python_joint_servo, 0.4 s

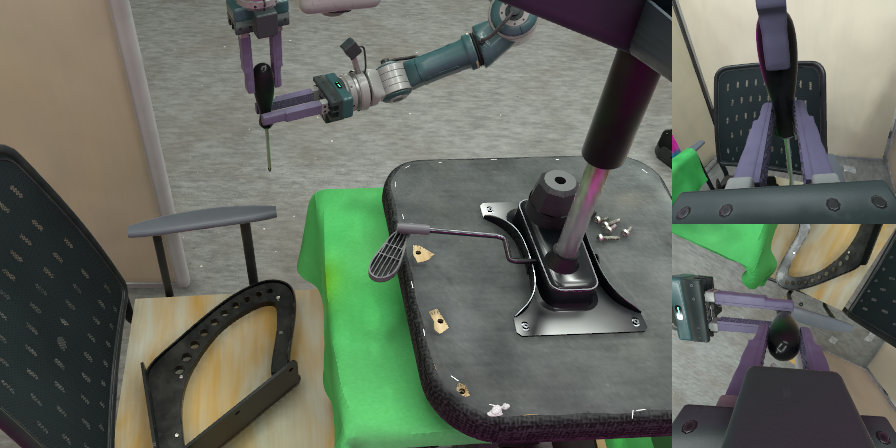R joints 84 31 -74 106 89 -104 49, 320 -99 1016, 0 0 -100, 43 -90 0, 32. L joints 50 31 -104 100 -94 -29 -36, 320 -99 956, 42 -91 0, -91 -42 0, 21. Torso joints 585. Camera 1210 28 1623, -70 -1 -72, -3 100 2
right.servo_j([1.469, 0.535, -1.284, 1.853, 1.552, -1.819, 0.862])
right.gripper.move(0.032)
left.servo_j([0.866, 0.541, -1.807, 1.754, -1.644, -0.510, -0.627])
left.gripper.move(0.021)
torso.move(0.585)

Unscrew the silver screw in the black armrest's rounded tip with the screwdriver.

right.gripper.move(0.047)
left.gripper.move(0.000)
